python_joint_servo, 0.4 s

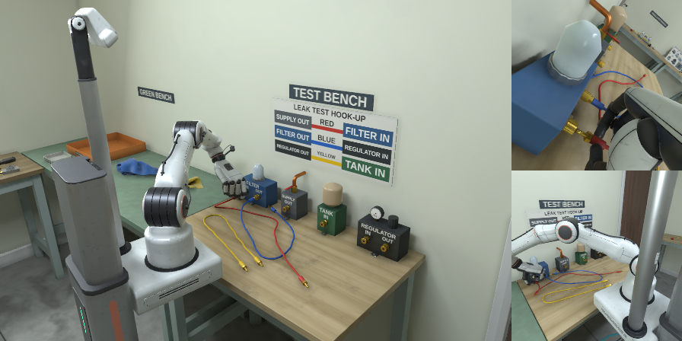R joints -48 63 54 -62 111 103, 573 399 35, -1 0 -100, 8 -100 0, 0, tips 24 52 153, 27 82 155, 9 64 89, -15 61 79, -31 59 72. Torso joints 531. Base. Camera -395 -1084 874, 55 75 -37, 80 -60 -3
arm.servo_j([-0.831, 1.096, 0.942, -1.075, 1.932, 1.799])
arm.gripper.move(0.000)
arm.move_thumb(0.024, 0.052, 0.153)
arm.move_index(0.027, 0.082, 0.155)
arm.move_middle(0.009, 0.064, 0.089)
arm.move_ring(-0.015, 0.061, 0.079)
arm.move_little(-0.031, 0.059, 0.072)
torso.move(0.531)
base.move(0.000, 0.000, 0.000)

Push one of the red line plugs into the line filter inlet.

arm.servo_j([-0.833, 1.090, 0.950, -1.073, 1.929, 1.802])
arm.move_thumb(0.027, 0.065, 0.148)
arm.move_index(0.029, 0.069, 0.148)
arm.move_ring(-0.014, 0.060, 0.079)
arm.move_little(-0.030, 0.059, 0.073)
